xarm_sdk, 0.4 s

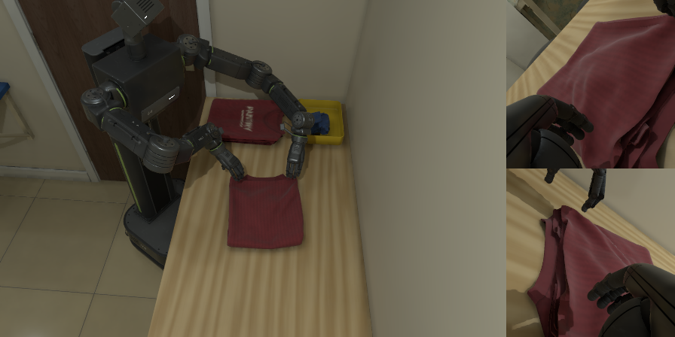R 421 54 69, 1 0 -100, 99 13 1, 70, tips 13 -2 105, 18 80 105, 3 81 105, -10 81 102, -23 77 91. L 595 213 69, 0 -1 -100, -38 92 -1, 68, tips 13 1 104, 18 -80 105, 4 -81 105, -10 -82 102, -23 -78 91. Base. Camera 1097 -700 1265, -39 52 -76, 79 61 1
right.set_servo_cartesian([421.0, 54.3, 68.6, 179.4, 0.0, 97.4])
right.set_gripper_position(741)
right.move_thumb(12.6, -2.4, 104.6)
right.move_index(17.9, 80.2, 105.5)
right.move_middle(3.3, 80.7, 105.1)
right.move_ring(-10.5, 81.1, 102.4)
right.move_little(-22.8, 77.5, 90.8)
left.set_servo_cartesian([595.3, 213.2, 69.4, -179.3, 0.0, -157.5])
left.set_gripper_position(720)
left.move_thumb(13.1, 0.6, 104.2)
left.move_index(17.7, -80.0, 105.3)
left.move_middle(3.7, -80.6, 105.1)
left.move_ring(-10.5, -81.6, 102.4)
left.move_little(-23.1, -78.0, 90.6)
base.move(0.0, 0.0, 0.0)

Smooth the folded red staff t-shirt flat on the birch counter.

right.set_servo_cartesian([424.3, 56.5, 52.4, 172.2, 0.1, 91.8])
right.set_gripper_position(415)
right.move_thumb(12.7, 13.6, 104.8)
right.move_index(17.9, 65.1, 105.5)
right.move_middle(3.3, 65.7, 105.2)
right.move_ring(-10.4, 65.7, 102.4)
right.move_little(-22.7, 66.5, 91.6)
left.set_servo_cartesian([604.0, 206.7, 53.1, -173.0, 0.1, -160.3])
left.set_gripper_position(486)
left.move_thumb(12.6, -10.9, 104.2)
left.move_index(17.6, -69.1, 105.4)
left.move_middle(3.7, -69.9, 105.2)
left.move_ring(-10.5, -70.1, 102.4)
left.move_little(-23.1, -71.0, 92.0)
